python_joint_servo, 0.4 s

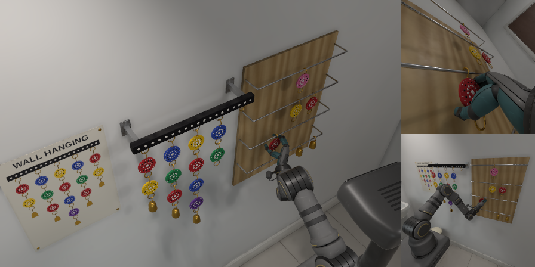R joints 1 54 -23 106 20 -86 67, 598 -213 1032, 100 0 0, 0 -77 64, 37, tips 13 13 105, 18 64 105, 3 61 105. Torso joints 565. Base. Camera -203 653 2167, 60 -40 -69, -55 -84 1
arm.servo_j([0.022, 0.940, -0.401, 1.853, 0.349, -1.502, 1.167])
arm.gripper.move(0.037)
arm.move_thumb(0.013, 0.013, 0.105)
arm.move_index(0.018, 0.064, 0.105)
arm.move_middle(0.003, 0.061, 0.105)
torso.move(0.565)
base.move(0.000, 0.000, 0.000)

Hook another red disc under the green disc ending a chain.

arm.servo_j([0.007, 0.855, -0.435, 2.048, 0.317, -1.605, 1.218])
arm.gripper.move(0.022)
arm.move_thumb(0.013, 0.018, 0.105)
arm.move_index(0.018, 0.060, 0.105)
